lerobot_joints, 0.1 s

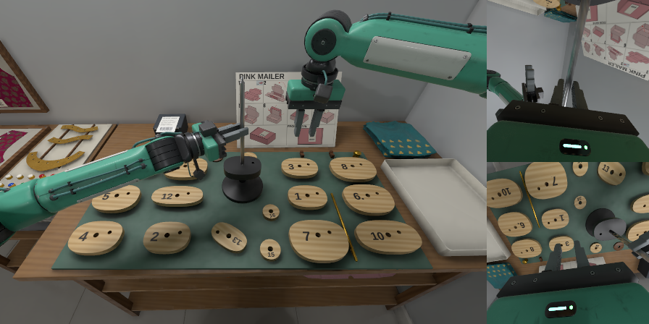R joints 109 37 -95 100 105 -93 63, 574 -149 1084, 1 0 -100, -1 100 0, 26. L joints 62 44 -72 113 27 -7 43, 620 8 1055, 50 -87 0, 87 50 0, 17. Torso joints 603. Base. Head 0 44. Camera 137 1 1398, 72 0 -70, 0 -100 0
{"right_j1.pos": 108.6, "right_j2.pos": 36.6, "right_j3.pos": -95.1, "right_j4.pos": 100.4, "right_j5.pos": 105.2, "right_j6.pos": -92.9, "right_j7.pos": 63.0, "right_grip.pos": 24, "left_j1.pos": 62.4, "left_j2.pos": 43.9, "left_j3.pos": -72.4, "left_j4.pos": 113.0, "left_j5.pos": 27.2, "left_j6.pos": -7.3, "left_j7.pos": 43.2, "left_grip.pos": 15, "t1.pos": 603.5, "forward.pos": 0.0, "left.pos": 0.0, "turn_left.pos": 0.0, "pan.pos": 0.2, "tilt.pos": 43.9}

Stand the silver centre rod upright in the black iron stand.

{"right_j1.pos": 106.4, "right_j2.pos": 41.3, "right_j3.pos": -95.9, "right_j4.pos": 105.7, "right_j5.pos": 102.8, "right_j6.pos": -90.8, "right_j7.pos": 63.4, "right_grip.pos": 24, "left_j1.pos": 62.2, "left_j2.pos": 44.2, "left_j3.pos": -72.4, "left_j4.pos": 113.2, "left_j5.pos": 27.2, "left_j6.pos": -7.3, "left_j7.pos": 43.2, "left_grip.pos": 27, "t1.pos": 603.2, "forward.pos": 0.0, "left.pos": 0.1, "turn_left.pos": 0.0, "pan.pos": 0.3, "tilt.pos": 43.9}
